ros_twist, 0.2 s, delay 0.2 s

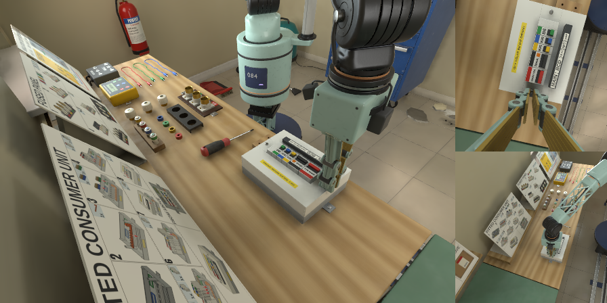R 866 470 92, 0 0 -100, -93 36 0, 7. Base. Camera 1275 465 534, -63 -39 -67, -44 89 -10

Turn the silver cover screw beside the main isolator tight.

twist: {linear: {x: 0.007, y: -0.013, z: 0.000}, angular: {x: 0.01, y: 0.00, z: -1.53}}
gripper: {position: 0.000}
cmd_vel: {linear: {x: 0.000, y: 0.000}, angular: {z: 0.00}}
